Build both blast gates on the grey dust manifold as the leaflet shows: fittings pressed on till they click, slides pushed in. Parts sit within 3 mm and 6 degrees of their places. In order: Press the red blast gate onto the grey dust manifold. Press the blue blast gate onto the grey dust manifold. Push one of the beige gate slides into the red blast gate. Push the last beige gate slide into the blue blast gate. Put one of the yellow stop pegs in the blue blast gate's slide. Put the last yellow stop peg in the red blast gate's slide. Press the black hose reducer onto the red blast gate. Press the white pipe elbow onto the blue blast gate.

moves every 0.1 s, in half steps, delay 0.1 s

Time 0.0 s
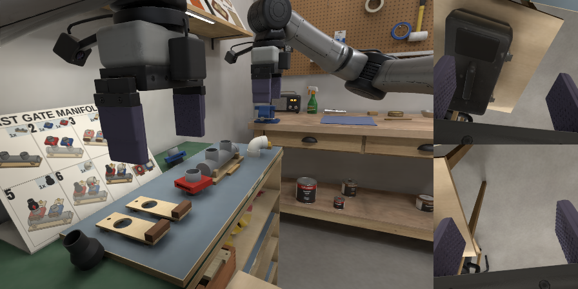C515 R527510395500600500544500590094e599499412 L482514313500600500543500590094e459502243

hold
B500498504
B500491513
B500482526
B500472539
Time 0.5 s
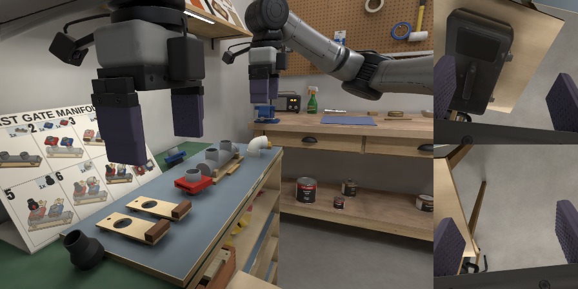C515 R525511395500600500541500591094e597499414 L482514312500600500541500591094e459502243

B499464551
B497456561
B494451569
B491446575
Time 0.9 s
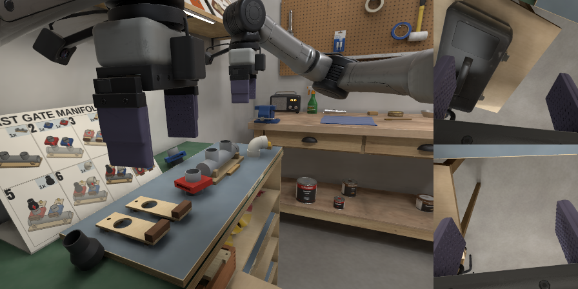C515 R512510399500600500527500596094e582499427 L482514311500600500527500596094e469502238

B489444578
B485444580
B482447578
B480450575
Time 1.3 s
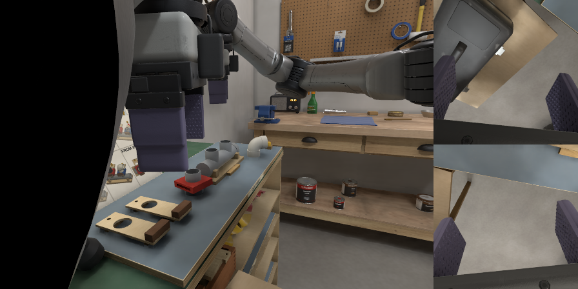C515 R497510400500600500505500600094e559499443 L488513307500600500505500600094e491502234

B480456568
B480462560
B482470550
B485478539
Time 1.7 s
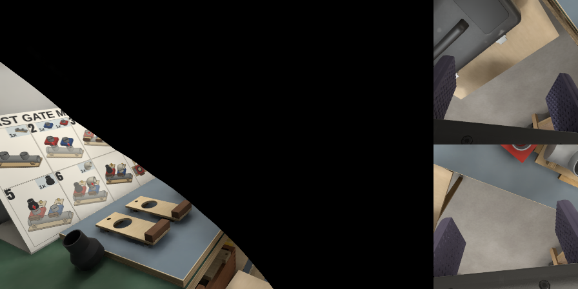C515 R489510396500600500486500599094e540499450 L497514304500600500486500599094e514502232

B490486526
B495493512
hold
hold
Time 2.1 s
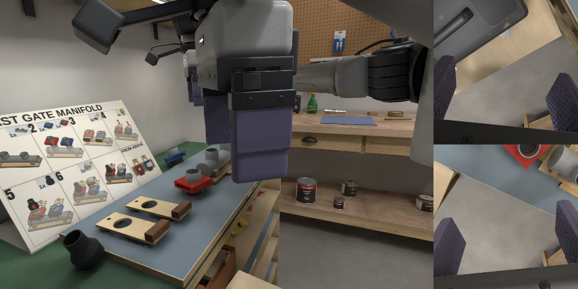C515 R487510394500600500479500598094e532499452 L501514302500600500479500598094e525502232

hold
hold
hold
R497520506500498500470e512498511
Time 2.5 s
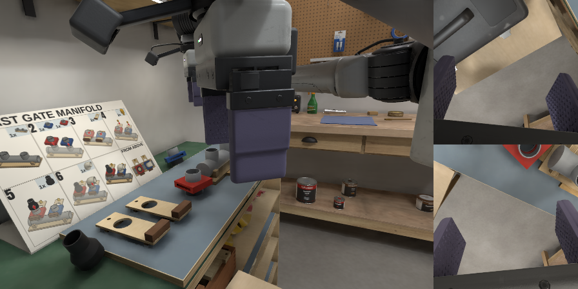C515 R487510394500600500480500598094e532499452 L501514302500600500479500598094e525502232

R496546513500496500500e524496518
R496574523500494500500
R493592529500492500500
R490606532500492500500
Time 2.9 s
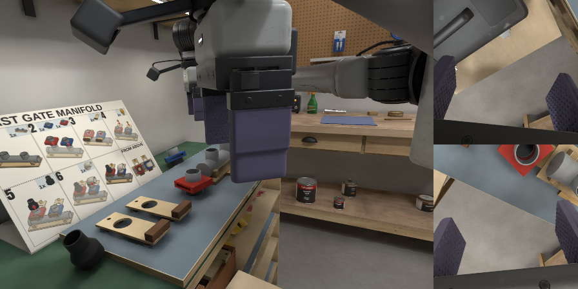C515 R486521397500600500476500597094e536500455 L501514302500600500479500598094e525502232

R490608532500492500500
R490606532500492500500
R490600532499492501500
R491582525499492501500
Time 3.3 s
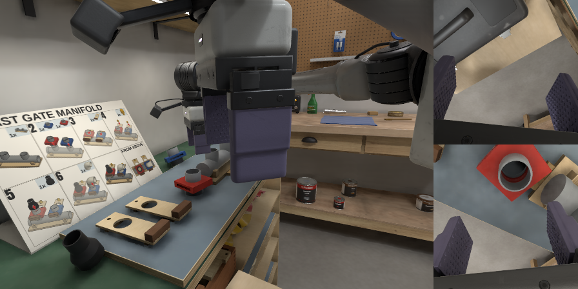C515 R484544404501600500470500596073e543505458 L501514302500600500479500598094e525502232

R495560517
R498532509501498501500
hold
hold
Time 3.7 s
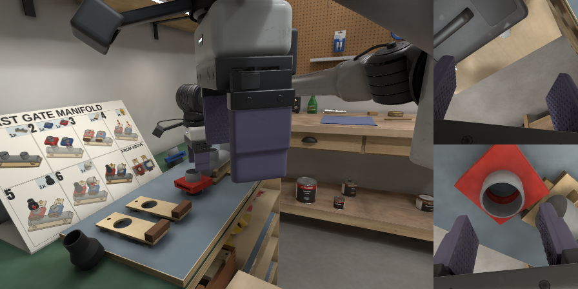C515 R483554407500600500467500595064e545507460 L501514302500600500479500598094e525502232

hold
hold
R487514496
R477528493
R478538491499500499500
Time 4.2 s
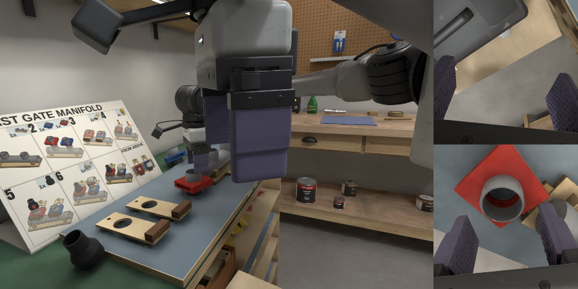C515 R481556406500600500467500595064e545507459 L501514302500600500479500598094e525502232

R484538494499500499460
R491530498500500500460
R497518500500500500460
R500506500500500500460
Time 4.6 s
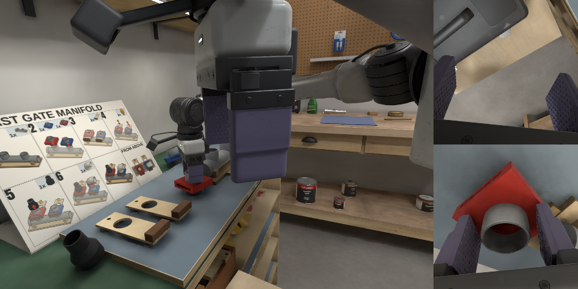C515 R479563405500600500467500595054e542511457 L501514302500600500479500598094e525502232

R500500500500500500460
R500500500500500500490
R500500500500500500490
R500500500500500500490
R500496500
R500476500500502500500
R500452503500506500500
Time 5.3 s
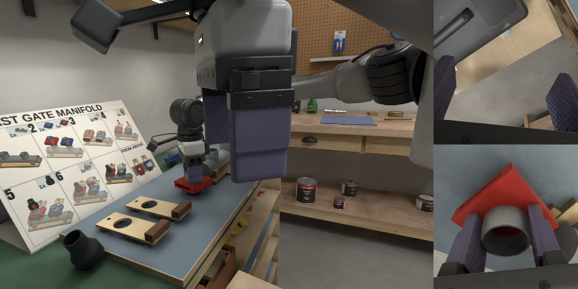C515 R479563405501600500467501595043e542511457 L501514302500600500479500598094e525502232

R502424510500526500500
R508408518500548500500
R513410530500566500500
R518424540500574500500
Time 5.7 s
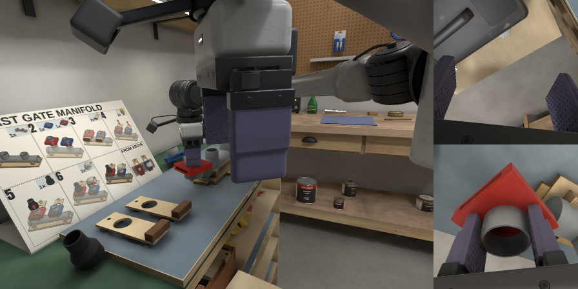C515 R479549407500600499485501599043e543507458 L501514302500600500479500598094e525502232

R521440551501576499500
R526452558501576499500
R529468569500578500500
R534482576500576500500
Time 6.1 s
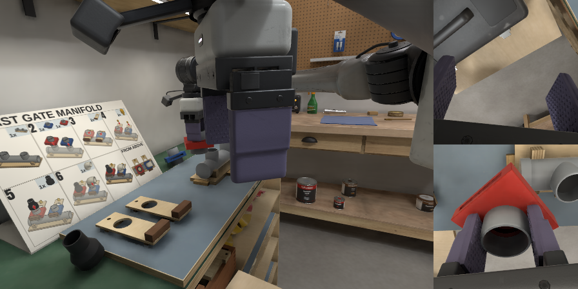C515 R484536417500600500538500593043e550502462 L501514302500600500479500598094e525502232

R534496576500568500500
R531508568500558500500
R518526546500538500500
R508538524501520499500
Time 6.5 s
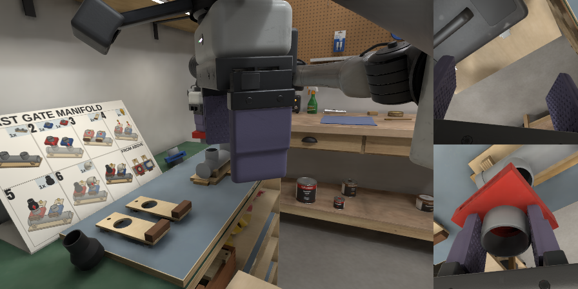C515 R490534432500600500577500563043e564497467 L501514302500600500479500598094e525502232

R502530507
R501512501500502500500
hold
hold
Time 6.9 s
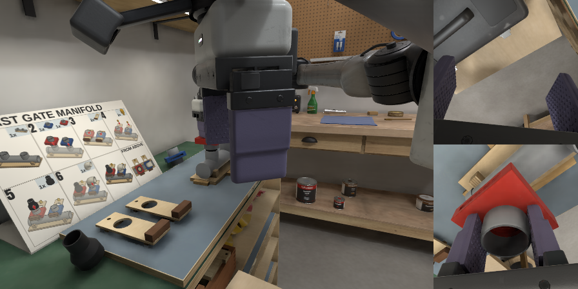C515 R491540435501600500583500556043e566496468 L501514302500600500479500598094e525502232

R499504499
R499508499
R499514499499500501500
R500518500
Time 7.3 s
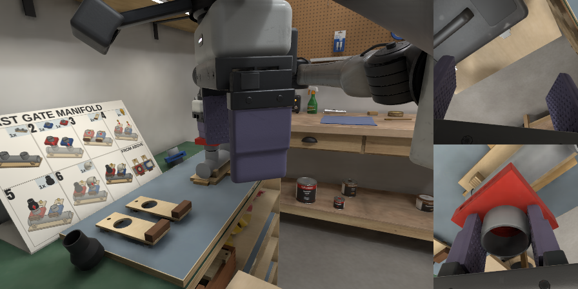C515 R491541435500600500583500556043e566496468 L501514302500600500479500598094e525502232

R500522500
R501526501
R500526500
R500520500
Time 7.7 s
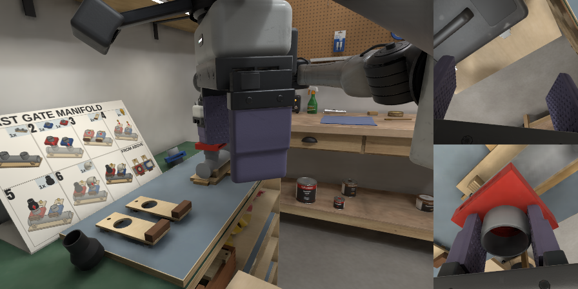C515 R491545435500600499583501556043e566496468 L501514302500600500479500598094e525502232

R500512500
R500508500
R500502500
R500496500
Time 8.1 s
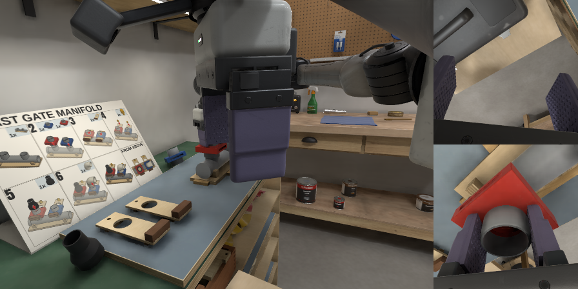C515 R491547435500600499583501556043e566496468 L501514302500600500479500598094e525502232

R500494500
hold
hold
R499498501500500500517
R500500500
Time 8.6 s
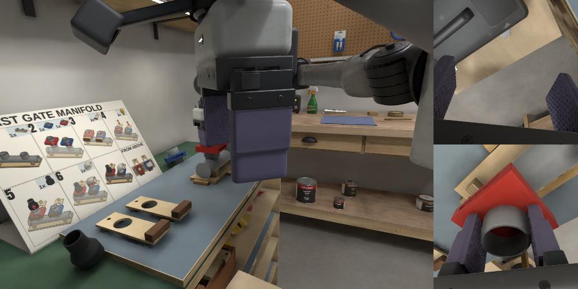C515 R492547435500600499583501556043e567496468 L501514302500600500479500598094e525502232

hold
R500500500
hold
R500498500
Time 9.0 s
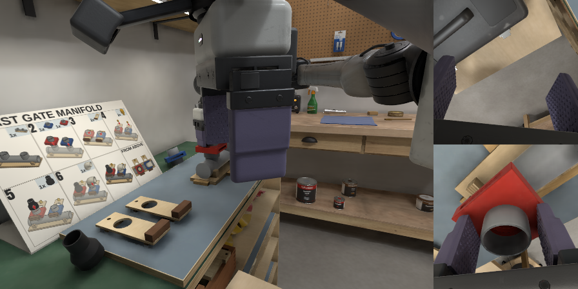C515 R491546435500600499583501556060e567496468 L501514302500600500479500598094e525502232

R500480500
R497460503500498500500
R489452512
R476462524501496499504
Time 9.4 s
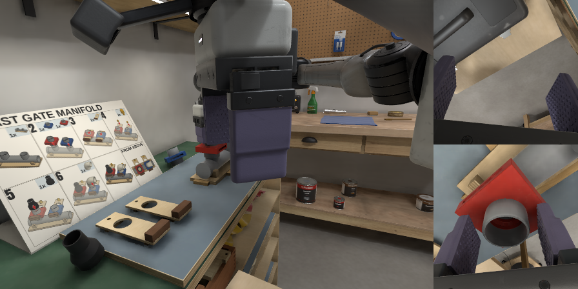C515 R491542435499600499583501556060e567496468 L501514302500600500479500598094e525502232

R457490539504494496500
R441518552505494494500
R430536563505492494500e444522482
R426542571505490494500e438522477
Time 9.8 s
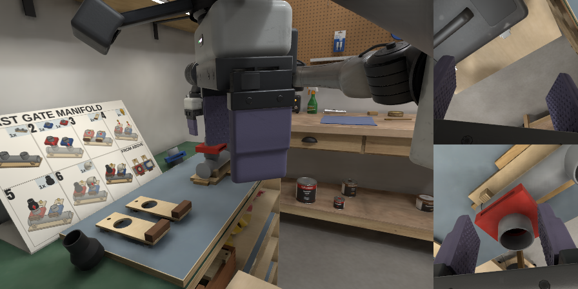C515 R483539443502600501581498559064e560499466 L501514302500600500479500598094e525502232

R423544574507490495500
R421544574507490495500
R421542574507490495500
R425540569507490495500
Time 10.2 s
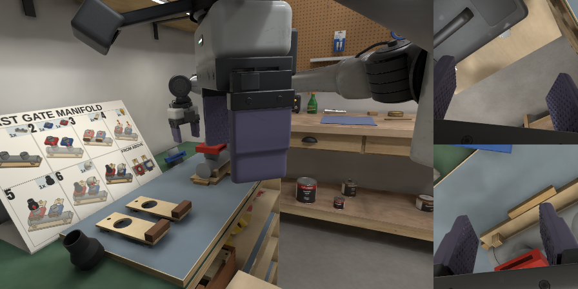C515 R468548458506600505576492564064e546504460 L501514302500600500479500598094e525502232

R438534557507492495500
R457526542505494497500
R477514523
R492506509
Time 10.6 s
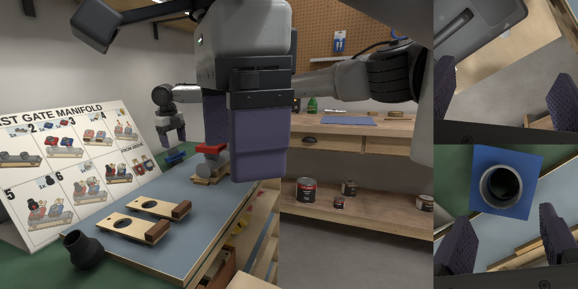C515 R455555469510599508572488568064e531509449 L501514302500600500479500598094e525502232

hold
hold
R493514510503500500500
R486530519
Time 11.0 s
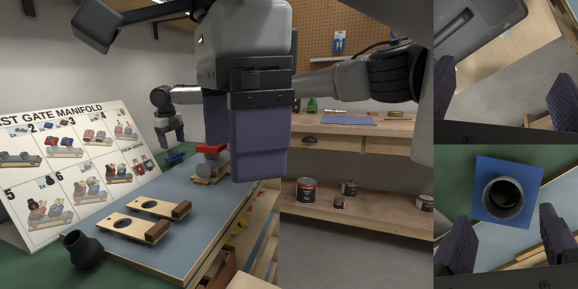C515 R454556471509599509572487569064e529509448 L501514302500600500479500598094e525502232

R487540521501500499500
R492540515501500499460
R498530509501500499460
R499516504500500500460
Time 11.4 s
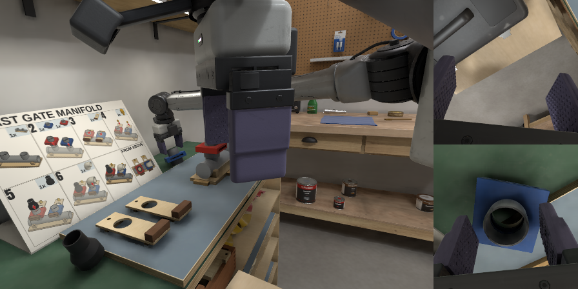C515 R452563474510599510572486568064e524511443 L501514302500600500479500598094e525502232

hold
hold
R500500500500500500460
R500502500500500500460
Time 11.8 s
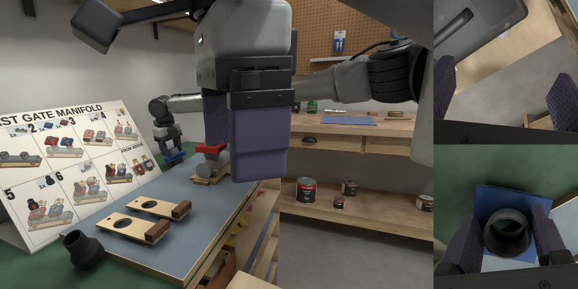C515 R452565475510599510572486568045e523512442 L501514302500600500479500598094e525502232

R500502500500500500490
R500498500500500500490
R500480500500500500490
R503460500
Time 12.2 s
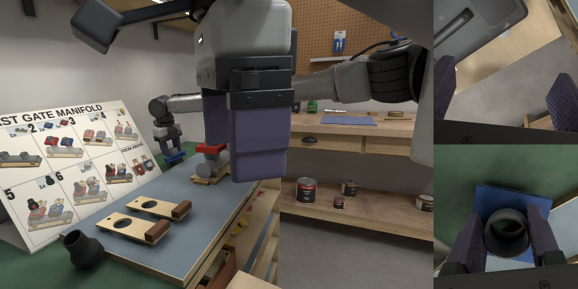C515 R452565475511599510572486568042e523512442 L501514302500600500479500598094e525502232

R510440498500496503500
R520434496500492506500
R541444491500484508500
R559460485501476511500
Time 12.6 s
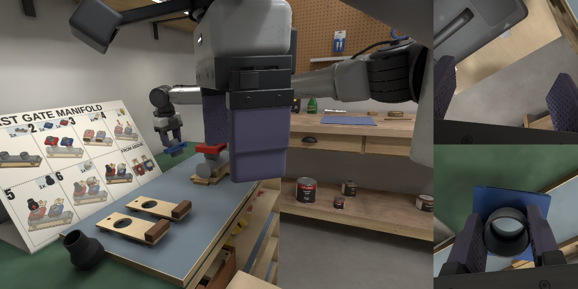C515 R453554474508599510570487570042e529508448 L501514302500600500479500598094e525502232

R574468480501470514500
R581468478499466516500
R584464475501466517500
R582464474500466518500
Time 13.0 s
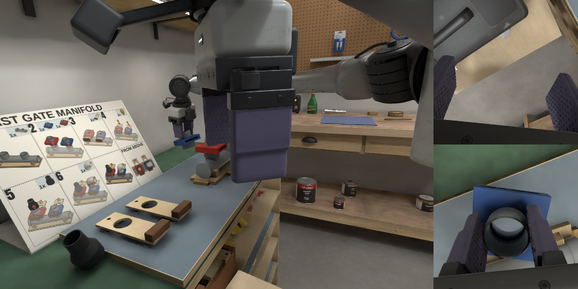C515 R467546471496599513556492583042e551503463 L501514302500600500479500598094e525502232

R582466474498466517500
R582466474499466516500e613450523
R581466476501466517500
R579466477501466517500
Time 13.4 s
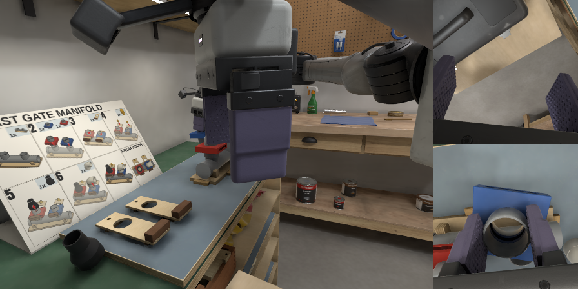C515 R484539465481598511535497594042e574492470 L501514302500600500479500598094e525502232

R572476479501470514500
R560486481499474513500
R538508488498482509500
R519528493499492504500
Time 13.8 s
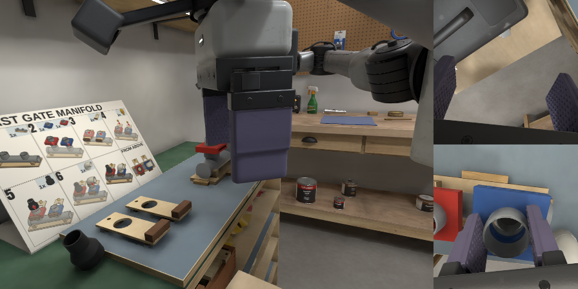C515 R499534461468595506514498599042e594484470 L501514302500600500479500598094e525502232

R507526498
R503512500
hold
hold
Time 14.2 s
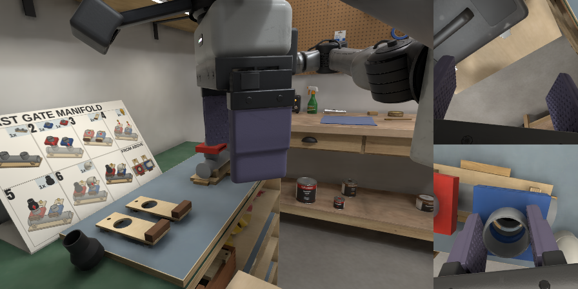C515 R502538460466594505511499599042e597483470 L501514302500600500479500598094e525502232

R500502500
R501506501499504501500
R501514501499506501500
R501518501499506501500
